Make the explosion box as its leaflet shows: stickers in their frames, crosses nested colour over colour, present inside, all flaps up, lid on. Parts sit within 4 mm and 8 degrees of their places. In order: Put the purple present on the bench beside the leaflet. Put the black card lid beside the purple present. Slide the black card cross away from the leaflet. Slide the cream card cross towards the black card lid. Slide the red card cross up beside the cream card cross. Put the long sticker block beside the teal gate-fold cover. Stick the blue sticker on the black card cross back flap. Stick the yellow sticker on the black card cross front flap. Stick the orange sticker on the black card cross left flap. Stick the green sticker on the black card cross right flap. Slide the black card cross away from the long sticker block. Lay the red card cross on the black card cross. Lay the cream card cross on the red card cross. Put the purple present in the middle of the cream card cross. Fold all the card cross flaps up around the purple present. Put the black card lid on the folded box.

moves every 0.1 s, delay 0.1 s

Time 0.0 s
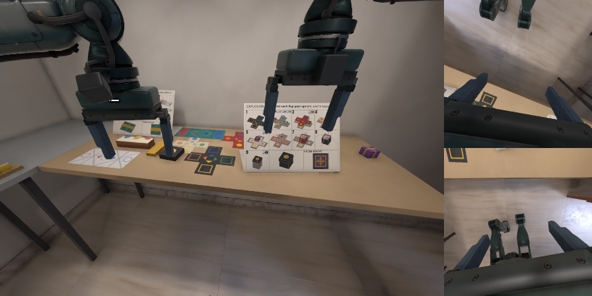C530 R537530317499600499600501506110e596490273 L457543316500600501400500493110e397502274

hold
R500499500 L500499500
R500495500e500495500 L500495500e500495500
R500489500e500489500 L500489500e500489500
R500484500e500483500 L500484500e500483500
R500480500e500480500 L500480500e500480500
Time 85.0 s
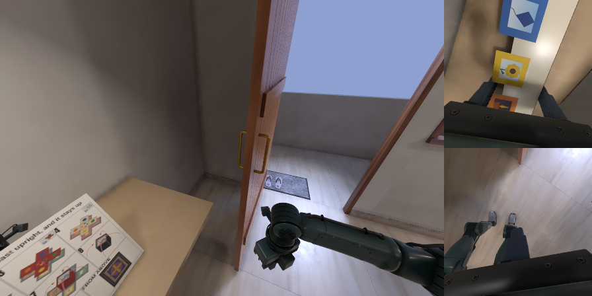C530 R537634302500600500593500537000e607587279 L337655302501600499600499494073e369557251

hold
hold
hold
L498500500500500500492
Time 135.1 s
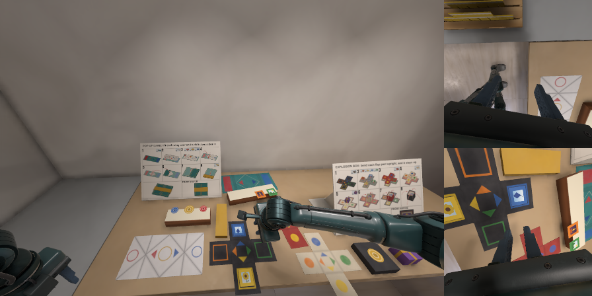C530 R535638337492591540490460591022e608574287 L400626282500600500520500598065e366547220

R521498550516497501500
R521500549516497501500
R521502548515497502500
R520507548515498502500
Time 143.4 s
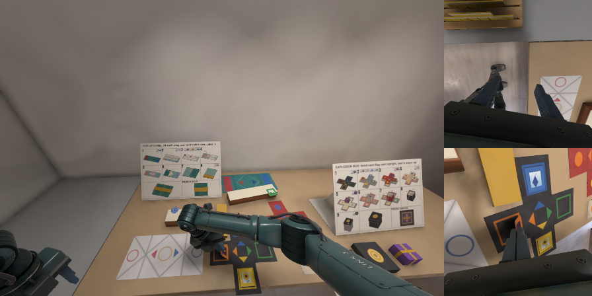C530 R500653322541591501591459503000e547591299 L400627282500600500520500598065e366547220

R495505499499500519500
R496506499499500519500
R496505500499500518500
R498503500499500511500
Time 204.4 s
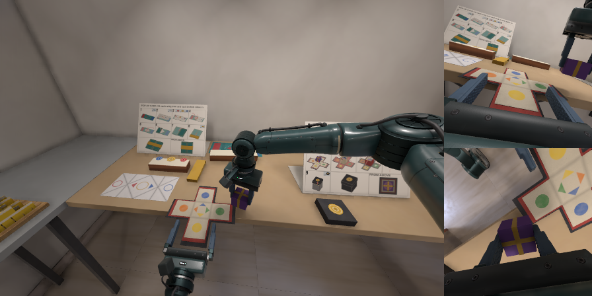C530 R513604338500600500410500544051e583531308 L479616325512491599599500488110e402609246

R448503502501485500500e454506510
R448506502501484500500e453508507
R450514502500485500500e453514504
R455519502500487501500e457516501
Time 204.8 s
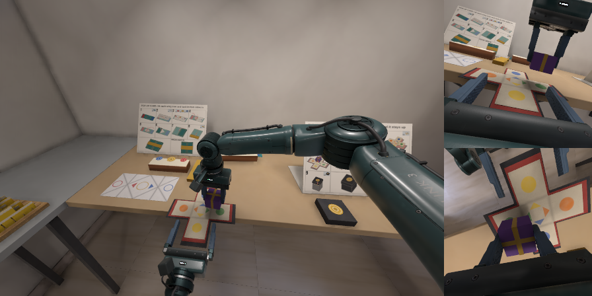C530 R490606339500600500402500521051e561534313 L479616325512491599599500488110e402609246

R473513502501492501500e473511500
R492504501
hold
R501500500500500500500
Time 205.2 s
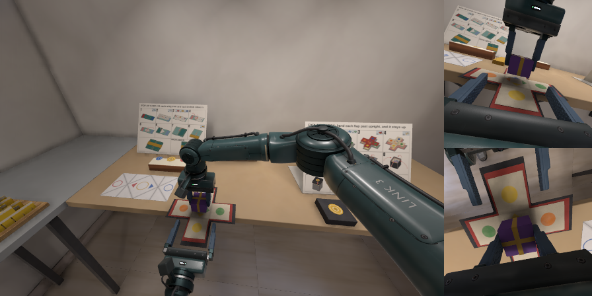C530 R480611339499600501401499512051e549539313 L479616325512491599599500487110e402609246

R501501501
R501504501
R502508501500501500500
R502509501
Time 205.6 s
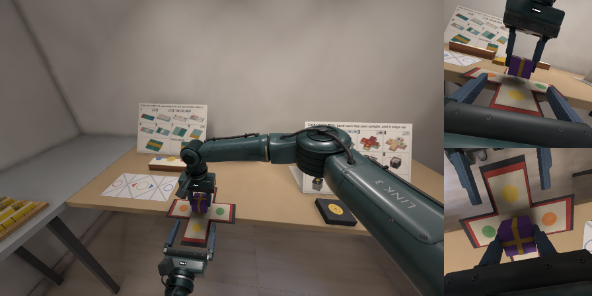C530 R481612339499600501401499512051e549539313 L479616325512491599599500487110e402609246

R501509501
R500508501
R500507500
R500505500
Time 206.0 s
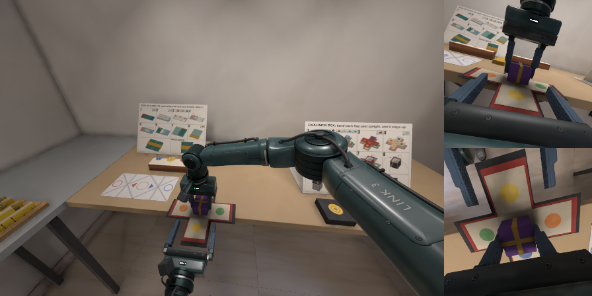C530 R481616340499600501401499512051e549541313 L479616325512491599599500487110e402609246

R500502500500500500514
hold
hold
hold
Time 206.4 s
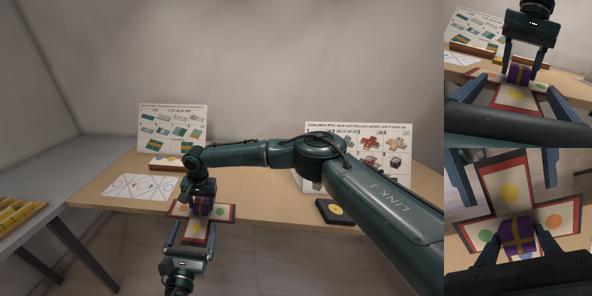C530 R481617340499600501401499512065e549542313 L479616325512491599599500487110e402609246

R500497500
R500485500
R500471500500500500495
R500465500e501481499
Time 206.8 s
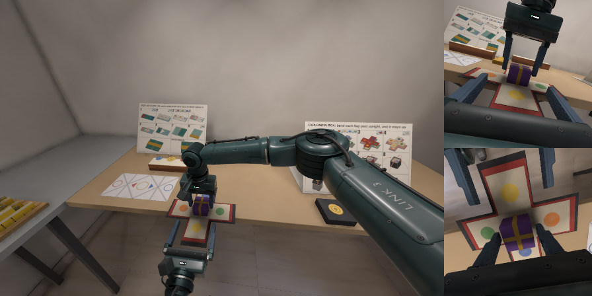C530 R481612340499600501401499512065e549541313 L479616325512491599599500487110e402609246

R500468500499500499495e499482498
R500480500499500499495e499488498
R499493500499500500495
R500500500500500500495
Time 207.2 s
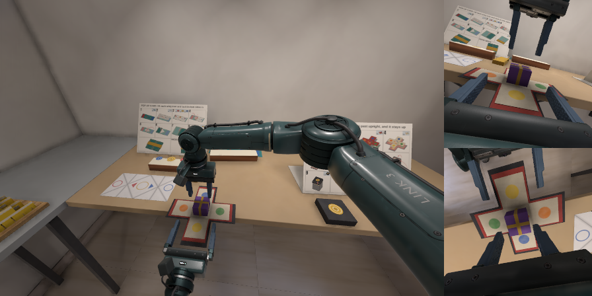C530 R481601340500600500401500512053e550534313 L479616325512491599599500487110e402609246

R500501500500500500495
R500500500500500500495
R500500500500500500495
R500500500500500500495
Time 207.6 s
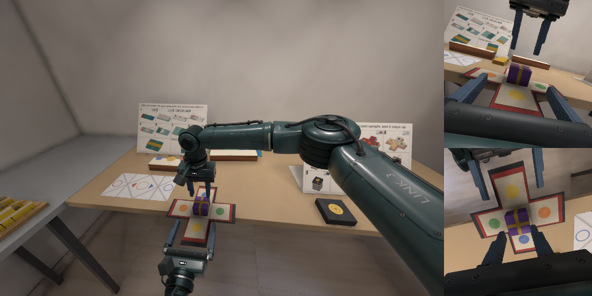C530 R481601340500600500401500512043e550534313 L479616325512491599599500487110e402609246

R500500500500500500495
R500500500500500500495
R500500500500500500495
R500500500500500500495
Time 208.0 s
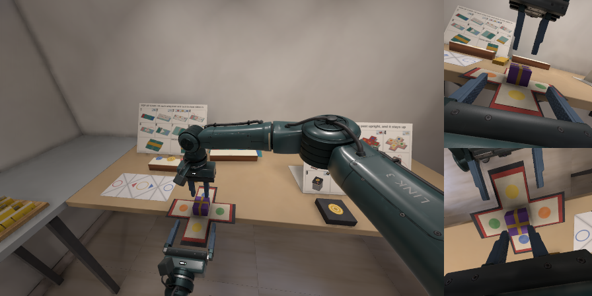C530 R481601340500600500401500512033e550534313 L479616325512491599599500487110e402609246

R500500500500500500495
R500500500500500500495
R500500500500500500495
R500500500500500500495
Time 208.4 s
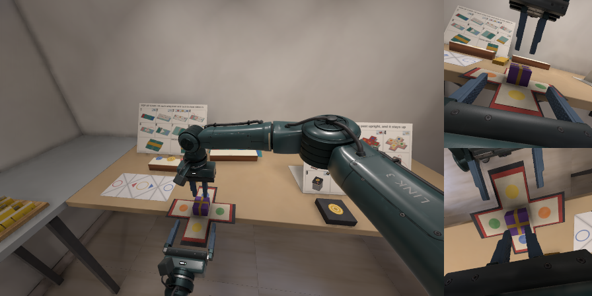C530 R481601340500600500401500512023e550534313 L479616325512491599599500487110e402609246

R500500500500500500495
R500500500500500500495
R500500500500500500495
R500500500500500500495
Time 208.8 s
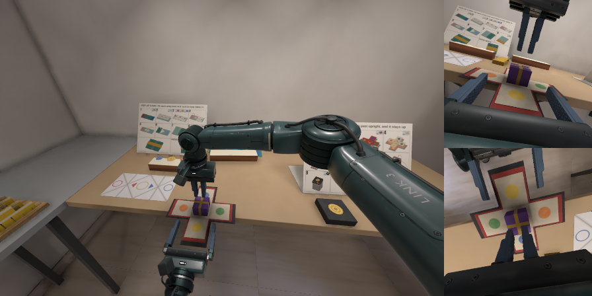C530 R481601340500600500401500512013e550534313 L479616325512491599599500487110e402609246

R500500500500500500496
R500500500500500500497
hold
R500501500500500500497 L500501500
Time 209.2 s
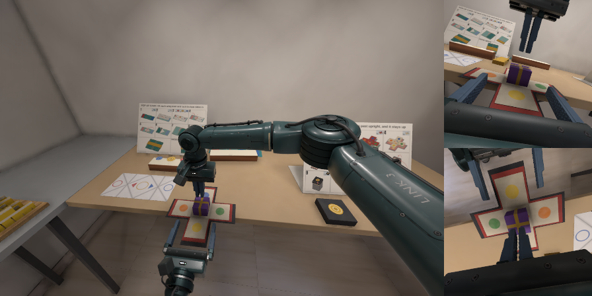C530 R481601340500600500401500512005e550534313 L479616325512491599599500487110e402609246

R499511498 L500515499504499500500
R498524496 L501533498510498499500e515508501
R498525497 L503531509510499499500
R499516499 L505514528
